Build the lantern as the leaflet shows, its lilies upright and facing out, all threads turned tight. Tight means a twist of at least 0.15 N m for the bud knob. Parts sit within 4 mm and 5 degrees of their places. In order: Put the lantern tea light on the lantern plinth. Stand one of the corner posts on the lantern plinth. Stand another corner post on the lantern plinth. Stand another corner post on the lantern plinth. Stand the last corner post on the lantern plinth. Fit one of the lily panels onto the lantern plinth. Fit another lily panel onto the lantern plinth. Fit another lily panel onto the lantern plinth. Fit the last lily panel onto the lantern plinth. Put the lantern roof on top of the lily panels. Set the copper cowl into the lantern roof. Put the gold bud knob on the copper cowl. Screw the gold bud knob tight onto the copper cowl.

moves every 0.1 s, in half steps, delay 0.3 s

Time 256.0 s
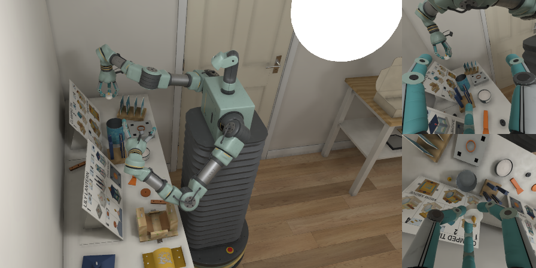C539 R407779662500600500511500401029t500486646i523513646m477512646e468725626 L456773579490507599597479511142t500582647i571459647m429459647e520807514

Re507442543
R503498500e506446547
R515512507500500503500e508458531
R529532516500502506500e511474509
R552560531500504517500
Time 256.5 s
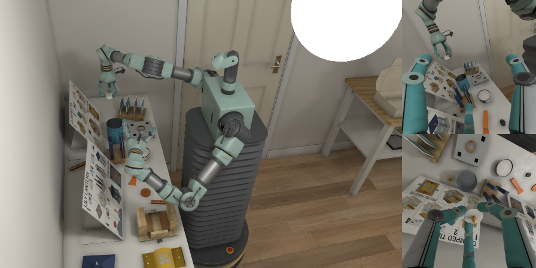C539 R407779662500600500511500401029t500486646i523513646m477513646e471712631 L456773579490507599597479511142t500582647i571459647m429459647e520807514

R568584540499506528500
R582600549499508537500
R588610555499510540500
R592614562501512533500
R592622565502512517500e470518529
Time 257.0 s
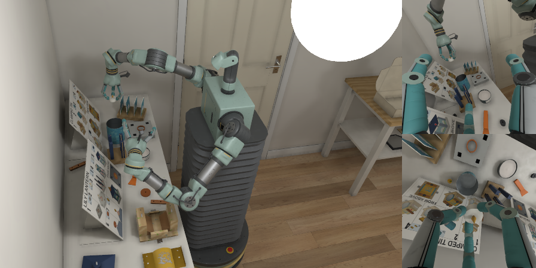C539 R413787665493600499509500400029t500486646i524512646m477513646e475705632 L456773579490507599597479511142t500582647i571459647m429459647e520807514

R592628565503512500500e448542541
R585632560501512480500e432566548
R581636556499510467500e425592546
R574640551497510462500e423622532
R565638546497508465500e432640515
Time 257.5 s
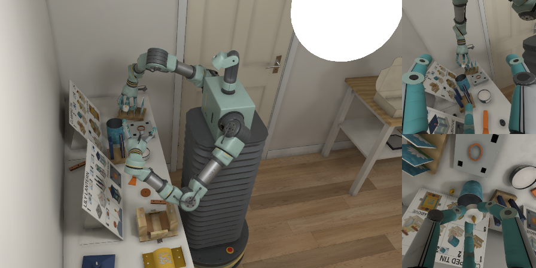C539 R428810676475597499503500400029t500486646i524512646m477513646e474705634 L456773579490507599597479511142t500582647i571459647m429459647e520807514

R554628537498506474500e445646506
R542610527499504484500e462626500
R526584516e476600498
R517558509e489576486
R508532506e496556484
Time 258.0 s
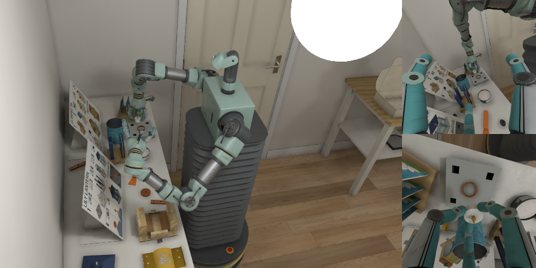C539 R442837685496600499497499400029t500486646i524512646m477513646e460726640 L456773579490507599597479511142t500582647i571459647m429459647e520807514

R504516502
hold
hold
hold
hold
